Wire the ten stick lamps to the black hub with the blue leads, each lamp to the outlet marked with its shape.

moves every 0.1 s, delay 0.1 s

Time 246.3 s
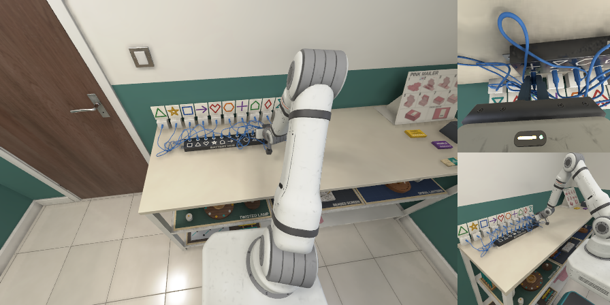C549 R546661426490564576401500487010e546540338

R500498500
hold
hold
hold
hold
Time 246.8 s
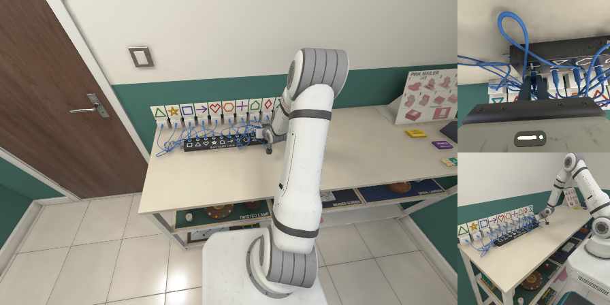C549 R546661426490565575401500487010e546540338

R500497500
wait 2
R500497499501500500510
R500497499501500500509
R500497499
hold
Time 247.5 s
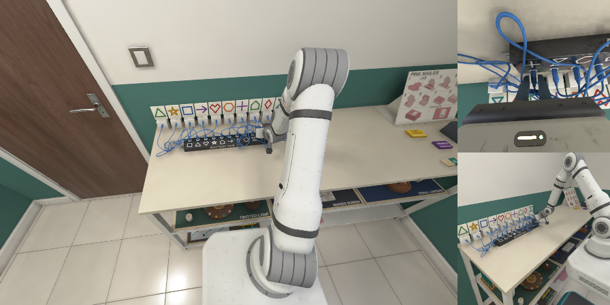C549 R546660426490564576401500487019e546540338

R501499497
R501495491
R502488482
R503480474
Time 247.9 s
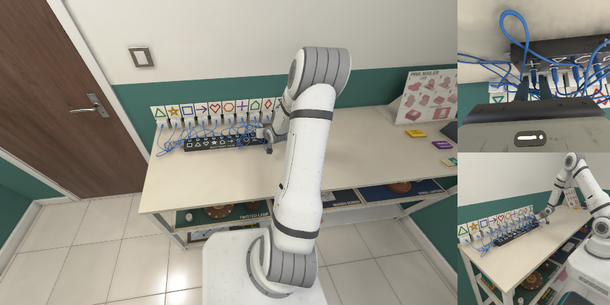C549 R546658424490564576401500487019e546537335

R505472467500500500511
R505464462
R505459459500500500531
R505456459
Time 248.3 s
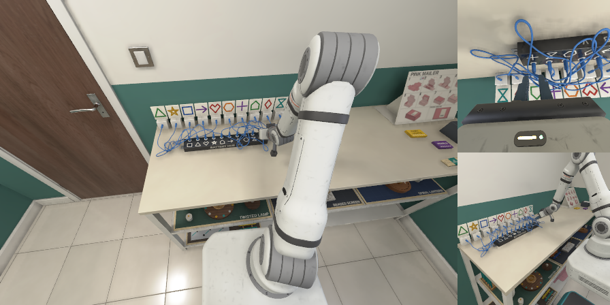C549 R548646411490564576401500487024e545526318

R505457464500500500531
R504461471
R502472481
R501486491
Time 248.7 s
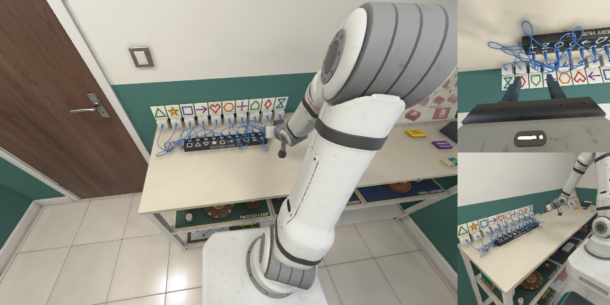C549 R550630397490564576401500487060e543517297

hold
hold
hold
hold
